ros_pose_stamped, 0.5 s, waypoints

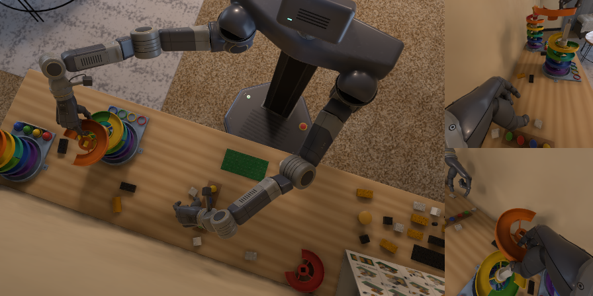R 592 -501 1086, -5 21 -98, 92 39 4, 20, tips 15 23 124, 15 70 125, 7 45 62, -11 43 56, -22 42 51. L 639 -89 977, -35 -30 -89, -70 72 3, 27, tips 15 -17 125, 15 -76 126, 6 -43 74, -10 -40 66, -22 -39 60. Base. Camera 648 63 2250, -18 -11 -98, -50 86 0
right_pose: {position: {x: 0.5920, y: -0.5006, z: 1.0860}, orientation: {x: -0.546, y: -0.831, z: -0.074, w: 0.078}}
right_gripper: {position: 0.0200}
right_thumb: {thumb_x: 0.0152, thumb_y: 0.0227, thumb_z: 0.1240}
right_index: {index_x: 0.0154, index_y: 0.0703, index_z: 0.1251}
right_middle: {middle_x: 0.0066, middle_y: 0.0452, middle_z: 0.0622}
right_ring: {ring_x: -0.0106, ring_y: 0.0433, ring_z: 0.0556}
right_little: {little_x: -0.0221, little_y: 0.0418, little_z: 0.0510}
left_pose: {position: {x: 0.6393, y: -0.0886, z: 0.9767}, orientation: {x: 0.368, y: -0.899, z: 0.074, w: 0.224}}
left_gripper: {position: 0.0272}
left_thumb: {thumb_x: 0.0152, thumb_y: -0.0175, thumb_z: 0.1246}
left_index: {index_x: 0.0153, index_y: -0.0759, index_z: 0.1257}
left_middle: {middle_x: 0.0061, middle_y: -0.0434, middle_z: 0.0740}
left_ring: {ring_x: -0.0100, ring_y: -0.0399, ring_z: 0.0660}
left_little: {little_x: -0.0216, little_y: -0.0395, little_z: 0.0597}
base: {forward: 0.0000, left: 0.0000, turn_left: 0.000}

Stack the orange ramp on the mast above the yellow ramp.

right_pose: {position: {x: 0.5913, y: -0.4988, z: 1.0870}, orientation: {x: -0.547, y: -0.830, z: -0.073, w: 0.076}}
right_gripper: {position: 0.0042}
right_thumb: {thumb_x: 0.0170, thumb_y: 0.0418, thumb_z: 0.1192}
right_index: {index_x: 0.0179, index_y: 0.0518, index_z: 0.1201}
right_middle: {middle_x: 0.0066, middle_y: 0.0452, middle_z: 0.0621}
right_ring: {ring_x: -0.0108, ring_y: 0.0437, ring_z: 0.0553}
right_little: {little_x: -0.0217, little_y: 0.0417, little_z: 0.0510}
left_pose: {position: {x: 0.6389, y: -0.0874, z: 0.9767}, orientation: {x: 0.366, y: -0.899, z: 0.080, w: 0.228}}
left_gripper: {position: 0.0277}
left_thumb: {thumb_x: 0.0152, thumb_y: -0.0172, thumb_z: 0.1247}
left_index: {index_x: 0.0152, index_y: -0.0749, index_z: 0.1257}
left_middle: {middle_x: 0.0061, middle_y: -0.0434, middle_z: 0.0742}
left_ring: {ring_x: -0.0100, ring_y: -0.0398, ring_z: 0.0660}
left_little: {little_x: -0.0214, little_y: -0.0395, little_z: 0.0597}
base: {forward: 0.0013, left: -0.0118, turn_left: 0.000}
